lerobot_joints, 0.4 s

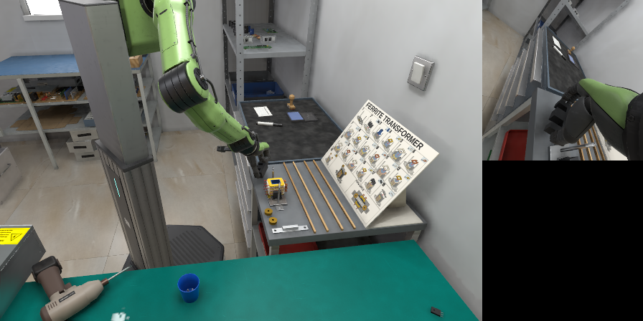R joints -52 50 102 -1 22, 233 -375 903, 21 -15 -97, 88 46 12, 59, tips 15 9 124, 24 84 125, 6 84 125, -10 35 64. Torso joints 907. Base. Camera -424 -1002 1519, 56 63 -54, 74 -67 -1
{"j1.pos": -52.3, "j2.pos": 50.4, "j3.pos": 102.5, "j4.pos": -0.9, "j5.pos": 22.4, "grip.pos": 62, "thumb_x.pos": 15.0, "thumb_y.pos": 9.4, "thumb_z.pos": 124.5, "index_x.pos": 23.6, "index_y.pos": 83.6, "index_z.pos": 125.3, "middle_x.pos": 6.4, "middle_y.pos": 83.8, "middle_z.pos": 125.3, "ring_x.pos": -9.5, "ring_y.pos": 34.8, "ring_z.pos": 64.0, "t1.pos": 906.8, "forward.pos": 0.0, "left.pos": 0.0, "turn_left.pos": 0.0}

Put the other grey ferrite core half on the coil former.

{"j1.pos": -52.2, "j2.pos": 48.8, "j3.pos": 99.3, "j4.pos": 9.3, "j5.pos": 9.1, "grip.pos": 46, "thumb_x.pos": 17.1, "thumb_y.pos": 35.7, "thumb_z.pos": 120.4, "index_x.pos": 22.5, "index_y.pos": 69.2, "index_z.pos": 124.1, "middle_x.pos": 6.0, "middle_y.pos": 70.2, "middle_z.pos": 123.0, "ring_x.pos": -9.5, "ring_y.pos": 34.8, "ring_z.pos": 64.1, "t1.pos": 904.4, "forward.pos": 0.0, "left.pos": 0.0, "turn_left.pos": 0.0}
